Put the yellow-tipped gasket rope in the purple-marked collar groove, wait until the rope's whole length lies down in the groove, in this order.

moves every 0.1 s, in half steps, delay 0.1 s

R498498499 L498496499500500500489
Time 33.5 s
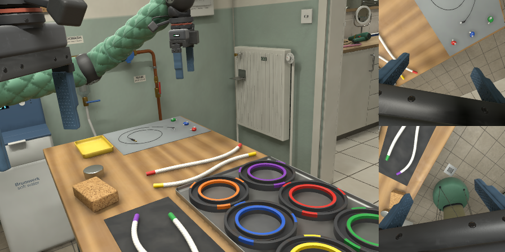C519 R454532334500600500474500404110e406530230 L493541489500600500526500597110e397538552

L495496491500506500500
L492496479500516500478
L487498456500536500500
L484498430500558500489
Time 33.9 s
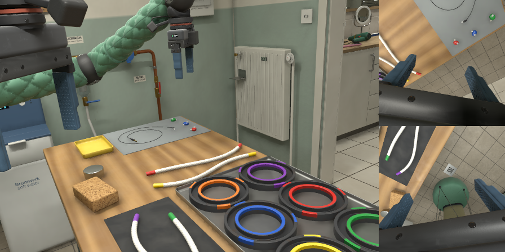C519 R454532334500600500474500404110e406530231 L492541484500600500539500592088e399539551

L479502406500576500500e548510472
R497496497 L475508391500590500488e551512469
L470512382500598500500
L471518384500596500489
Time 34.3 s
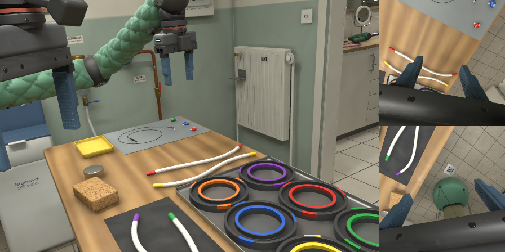C519 R454531334500600500474500404110e406530230 L487543463500600501586500552065e408541545

L472522383500600500500
L474526389498598501489
L472530389498600501500e560526449
L475532399500596500489e555524451
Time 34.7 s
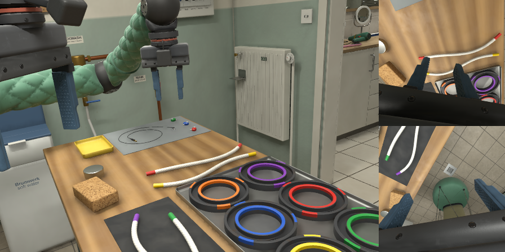C519 R454531334500600500474500404110e406530231 L482550439500600500598500480043e421546536

L477534405500596500500e548502457
R496498501 L478538411500598500489e538478466
L480542423500598500500e532472472
L482546432498596501500e528486473
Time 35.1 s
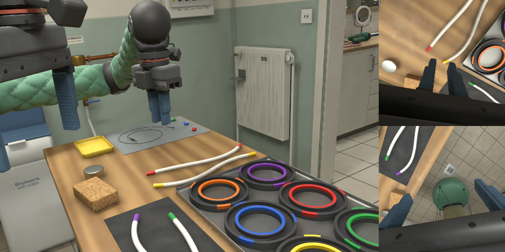C519 R454531334500600500474500404110e406530231 L478558420500600501560501420021e429543528

L484546446498588501500
L491536463498572501500
R498498499 L494526479500552500500
L494514487500532500500
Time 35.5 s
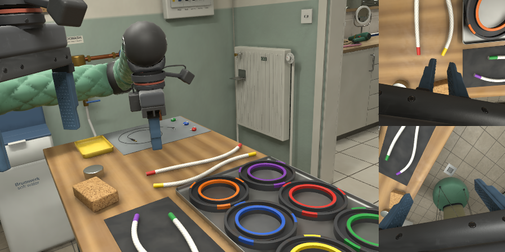C519 R454532334500600500474500404110e406530231 L476567411500600500510501401021e432545524

L496506493499518498500
L497500497
hold
L498496499
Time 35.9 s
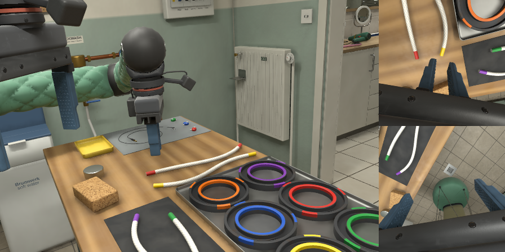C519 R454531334500600500474500404110e406530231 L475568410500600500502500400021e433545524

hold
hold
hold
L495494497
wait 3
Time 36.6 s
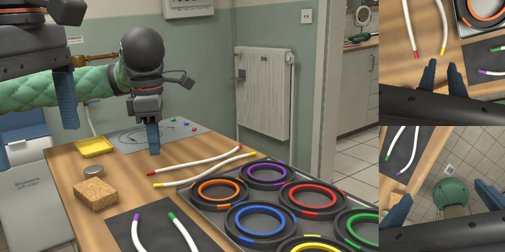C519 R454531334500600500474500404110e406530231 L475568410501600500502500400021e433545524

L498508499
L496524499500502500500
L495542497
L494552495500504500500
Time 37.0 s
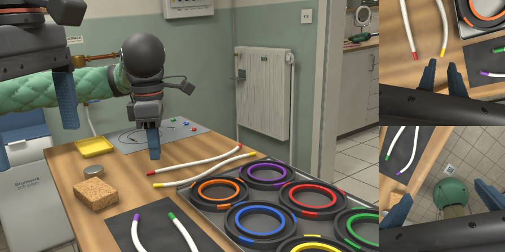C519 R454531334500600500474500404110e406530231 L475573410500600500501500400021e432547525

L495558497e498522499
L495556497e498518499
L497542497
L498528499
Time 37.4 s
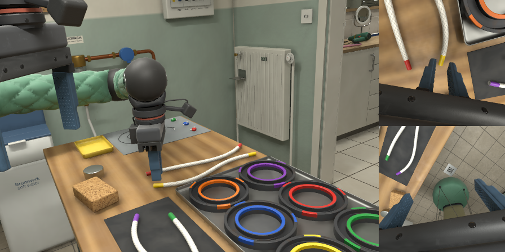C519 R454531334500600500474500404110e406530231 L474585410500600500500500400021e431551526

L498518499
L498512499
L498512499
L498512499
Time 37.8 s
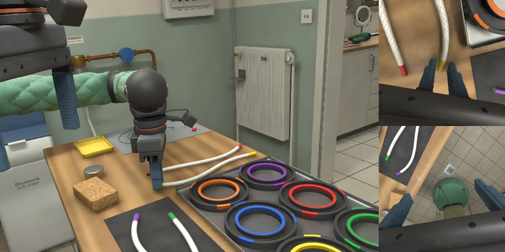C519 R454531334500600500474500404110e406530231 L474589410500600500500500400021e430552526

L498508499
L498508499
hold
hold
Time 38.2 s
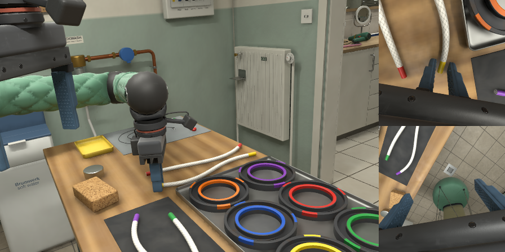C519 R454531334500600500474500404110e406530231 L474590410500600500500500400021e430553526

L498496499
L498486501
L506482498500500500500
L510488499
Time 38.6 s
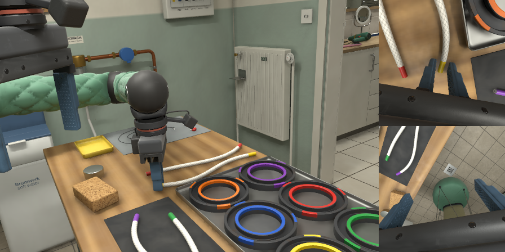C519 R454532334500600500474500404110e406530231 L475588410500600500500500400021e430552526

L508494498
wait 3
L498498499
hold
hold
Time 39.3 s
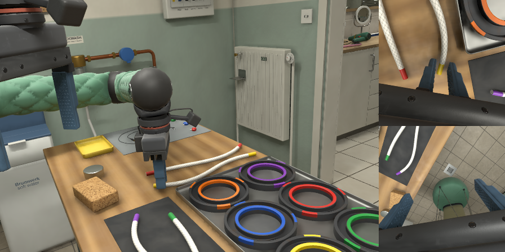C519 R454531334500600500474500404110e406530231 L476588410500600500500500400021e431552525

hold
hold
L498498499500500500495
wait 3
L498496501500500500495
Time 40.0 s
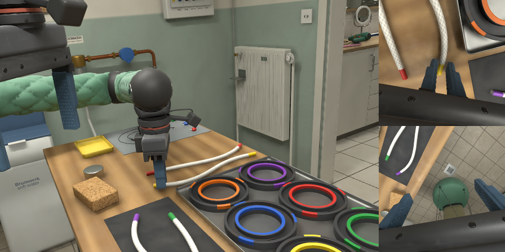C519 R454531334500600500474500404110e406530231 L476589410500600500500500400016e431552525

hold
L498496499500500500497
hold
L498496499500500500497
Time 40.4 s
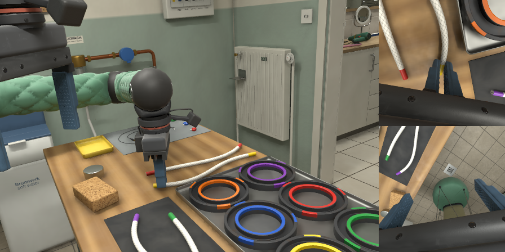C519 R454531334500600500474500404110e406530231 L476588410500600500500500400009e431552525

hold
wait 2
L498492499
L498486499
L498472501
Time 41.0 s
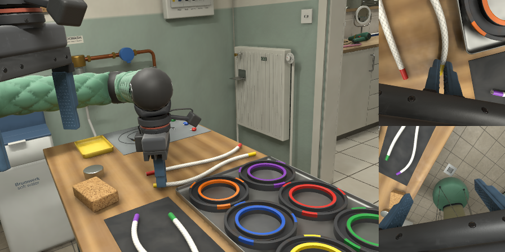C519 R454531334500600500474500404110e406530231 L476588410500600500500500400009e431552525

L502456506
L506440515
L513428523
L519420536e498470507
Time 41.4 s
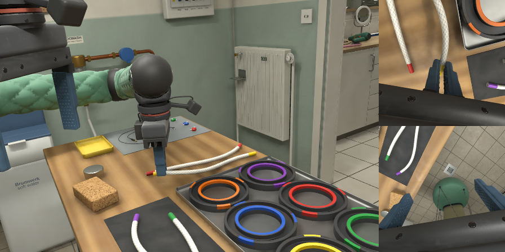C519 R454531334500600500474500404110e406530231 L478578412500600500500500400009e430548526

L527414549e491468513
L531418558
L537422562
L538432566
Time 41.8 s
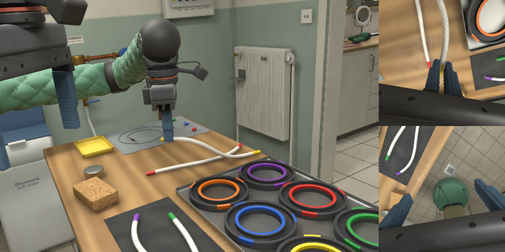C519 R454531334500600500474500404110e406529231 L484561423500600500500500400009e427542530

L542430567e491466511
Re503508503 L544432564e490458509
L542432559e497468503
L538436545e501464498
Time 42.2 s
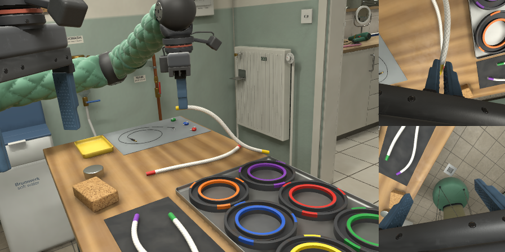C519 R454532334500600500474500404110e406530231 L494548437499600500500500400009e424534533

L533440534e506458492
L522448519e509466489
L514454504e513470486
L508458498e513472486
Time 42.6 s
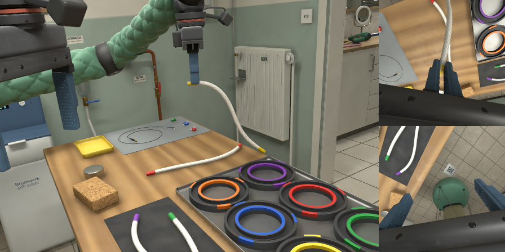C519 R454531334500600500474500404110e406530231 L500536444499600500500500400009e424526533

L504460499e511472487
L504460499e509470487
L504458499e509472487
L501456496e512472484
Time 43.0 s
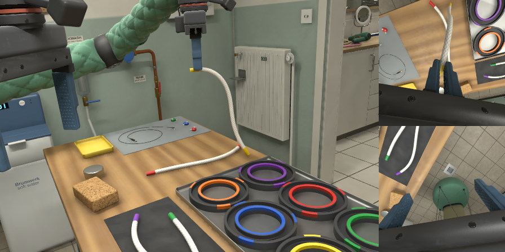C519 R454532334500600500474500404110e406530231 L502529444499600500500500400009e424521532

L499454488501502498500e511464482
L498454471501506498500e514450475
L498452457500508500500e516438468
L498462449500510500500e519446465
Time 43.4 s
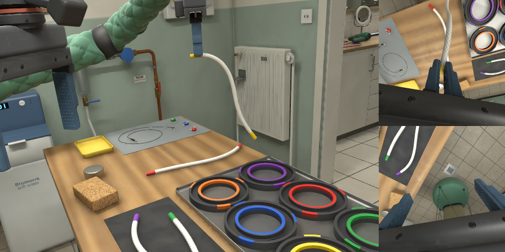C519 R454531334500600500474500404110e406530230 L502519440500600500497500400009e426508528

L498476449500512500500e525466464
L499488454500510500500
L500494465500506500500
L498498480499504498500
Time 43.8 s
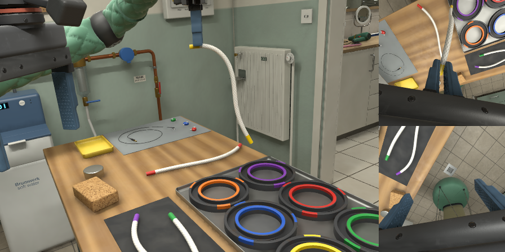C519 R454531334500600500474500404110e406530231 L503516430500600500490500401009e429503522

L497498488
hold
hold
R498498499
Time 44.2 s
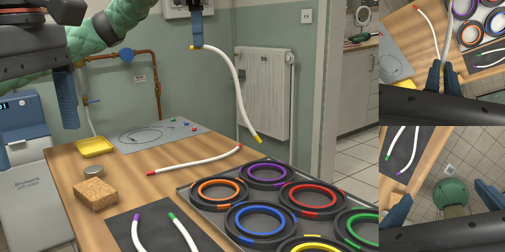C519 R454531334500600500474500404110e406530231 L503516428500600500489500401009e429503522

L497496497
hold
hold
hold
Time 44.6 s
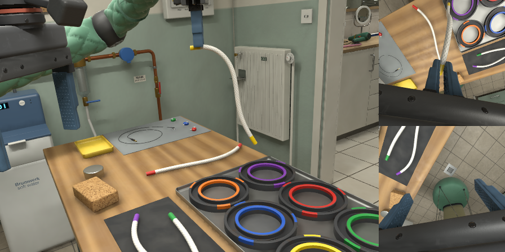C519 R454532334500600500474500404110e406530231 L503516428500600500489500401009e430503522

hold
hold
hold
hold
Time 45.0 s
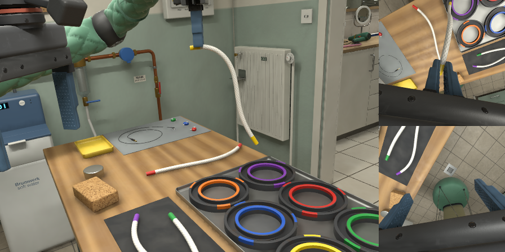C519 R454531334500600500474500404110e406530231 L503516428500600500489500401009e430503522

hold
hold
hold
hold
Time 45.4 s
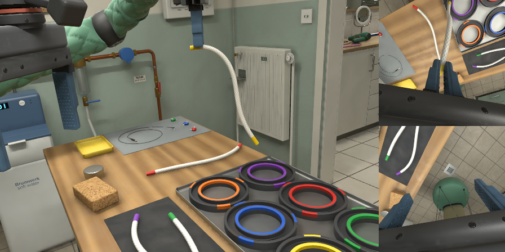C519 R454531334500600500474500404110e406530231 L503516428500600500489500401009e430503522

hold
hold
hold
hold
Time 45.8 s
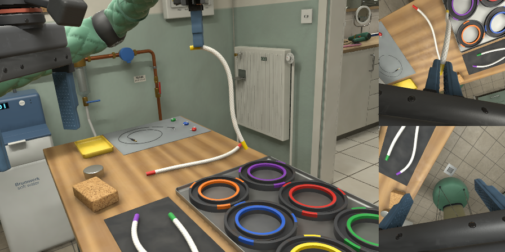C519 R454531334500600500474500404110e406530231 L503516428500600500489500401008e430503522

hold
hold
hold
hold
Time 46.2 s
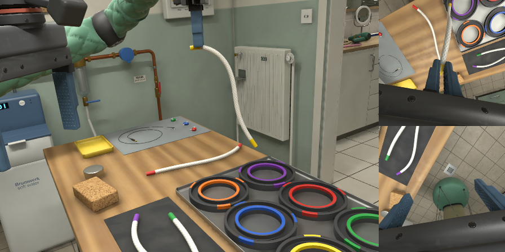C519 R454531334500600500474500404110e406530231 L503516428500600500489500401008e430503522

hold
hold
hold
hold
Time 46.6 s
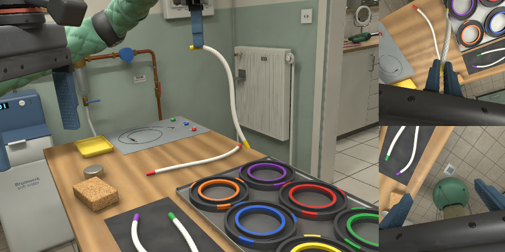C519 R454531334500600500474500404110e406530231 L503516428500600500489500401008e430503522

hold
hold
hold
hold
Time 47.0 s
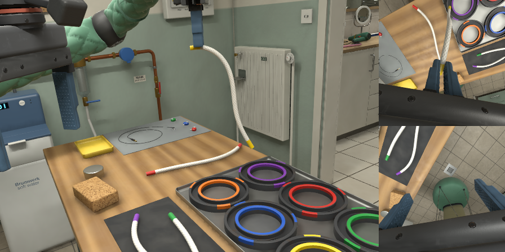C519 R454531334500600500474500404110e406530231 L503516428500600500489500401008e430503522

hold
hold
hold
hold
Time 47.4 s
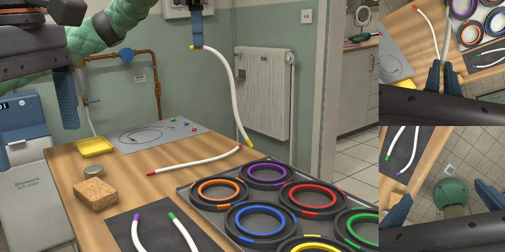C519 R454531334500600500474500404110e406530231 L503516428500600500489500401008e430503522

hold
hold
hold
hold
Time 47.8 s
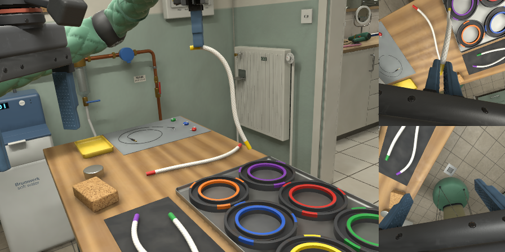C519 R454531334500600500474500404110e406530231 L503516428500600500489500401008e430503522

hold
hold
hold
hold
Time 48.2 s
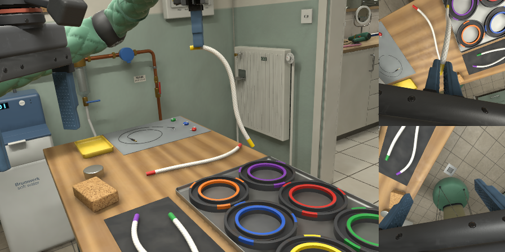C519 R454531334500600500474500404110e406530231 L503516428500600500489500401008e430503522

hold
hold
hold
hold
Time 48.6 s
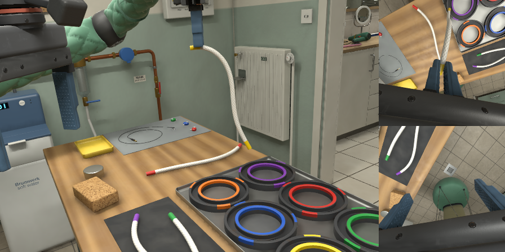C519 R454531334500600500474500404110e406530231 L503516428500600500489500401008e430503522

hold
hold
hold
hold
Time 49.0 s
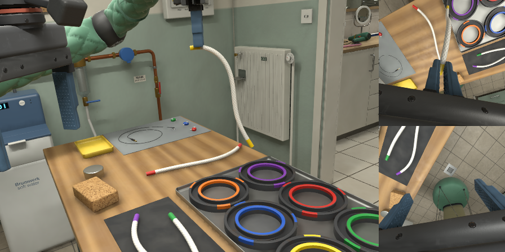C519 R454531334500600500474500404110e406530231 L503516428500600500489500401008e430503522

hold
hold
hold
hold
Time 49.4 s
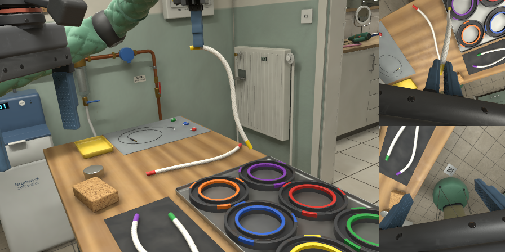C519 R454531334500600500474500404110e406530231 L503516428500600500489500401008e430503522

hold
hold
hold
hold
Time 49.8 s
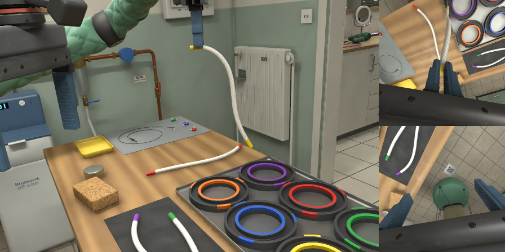C519 R454531334500600500474500404110e406530231 L503516428500600500489500401008e430503522

L501498498
L507500496
L517504493501502502500
L522510489
